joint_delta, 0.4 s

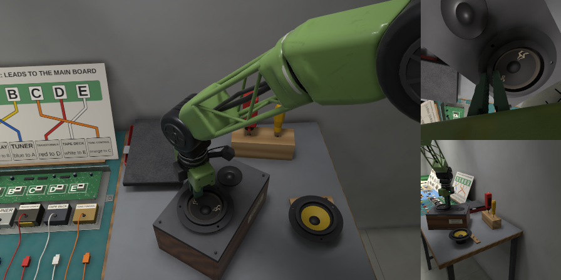R joints -12 36 100 0 44 -67, 841 171 129, 0 0 -100, -98 18 0, 10. Torso joints 565. Base. Camera 423 445 840, 55 -42 -72, -63 -78 -2

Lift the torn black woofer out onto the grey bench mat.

R492489423504590496490 B500500500
